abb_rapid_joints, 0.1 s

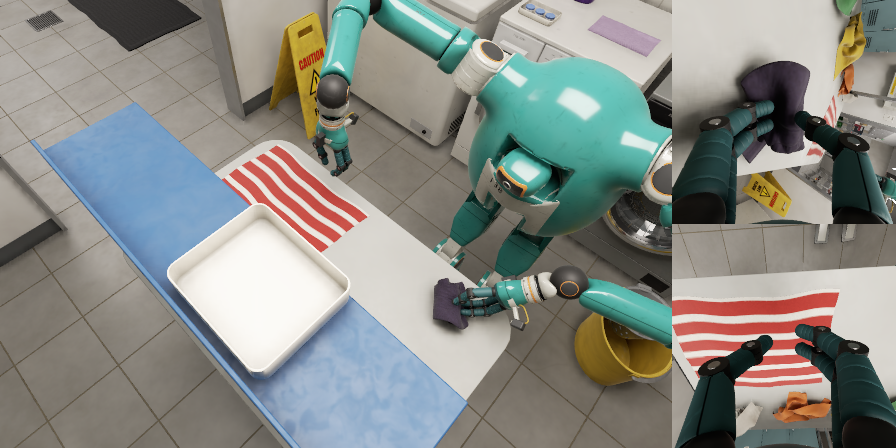R joints 112 101 -101 116 103 -77 -55, 393 -395 973, 0 0 -100, 1 100 0, 24, tips 0 -21 145, 12 20 147, -12 20 147. L joints 48 65 -58 134 -153 44 43, 420 72 869, 52 -59 -61, 40 -46 79, 23, tips 0 21 145, 12 -19 146, -12 -19 146. Torso joints 459. Base. Camera 929 112 1809, -41 -37 -83, -69 72 2
T_ROB_R: MoveAbsJ [111.6,101.4,-101.3,116.0,102.9,-76.8,-55.5], vmax, fine, tool0;
T_ROB_R: g_MoveTo 24.2;
T_ROB_R: Set_thumb [0.0,-21.1,145.2];
T_ROB_R: Set_index [11.5,20.4,146.9];
T_ROB_R: Set_middle [-11.5,19.9,146.8];
T_ROB_L: MoveAbsJ [48.4,64.5,-58.0,134.5,-153.0,43.9,42.8], vmax, fine, tool0;
T_ROB_L: g_MoveTo 22.7;
T_ROB_L: Set_thumb [0.0,20.5,145.2];
T_ROB_L: Set_index [11.5,-19.1,146.5];
T_ROB_L: Set_middle [-11.5,-19.4,146.4];
Set_torso [459.0];
Set_base [0.0,0.0,0.0];

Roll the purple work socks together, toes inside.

T_ROB_R: g_MoveTo 24.3;
T_ROB_R: Set_thumb [0.0,-21.4,145.6];
T_ROB_R: Set_index [11.5,20.3,147.0];
T_ROB_R: Set_middle [-11.5,20.1,146.9];
T_ROB_L: g_MoveTo 19.1;
T_ROB_L: Set_thumb [0.0,16.6,143.9];
T_ROB_L: Set_index [11.5,-15.7,145.6];
T_ROB_L: Set_middle [-11.5,-16.1,145.4];
Set_base [0.0,-0.1,0.0];
